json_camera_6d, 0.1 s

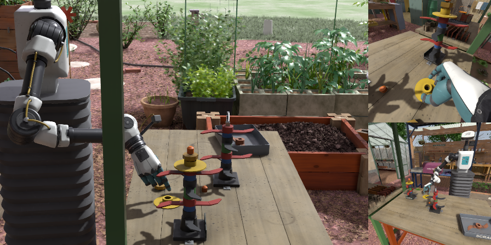R -59 194 1741, 47 79 40, 27 30 -91, 29, tips 15 16 125, 15 78 125, 6 43 74, -10 40 66, -21 39 60. Base. Camera 788, 1 -95 -31
{"arm": {"position": [-0.059, 0.194, 1.741], "rotation": [0.842, -0.534, 0.076, 0.273, 0.301, -0.914], "gripper": 0.029, "thumb": [0.015, 0.016, 0.125], "index": [0.015, 0.078, 0.125], "middle": [0.006, 0.043, 0.074], "ring": [-0.010, 0.040, 0.066], "little": [-0.021, 0.039, 0.060]}, "base": [0.000, 0.000, 0.000]}

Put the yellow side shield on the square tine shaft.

{"arm": {"position": [-0.056, 0.210, 1.742], "rotation": [0.842, -0.535, 0.075, 0.273, 0.301, -0.914], "gripper": 0.029, "thumb": [0.015, 0.016, 0.125], "index": [0.015, 0.078, 0.125], "middle": [0.006, 0.044, 0.073], "ring": [-0.010, 0.040, 0.066], "little": [-0.021, 0.040, 0.059]}, "base": [0.000, 0.000, 0.000]}
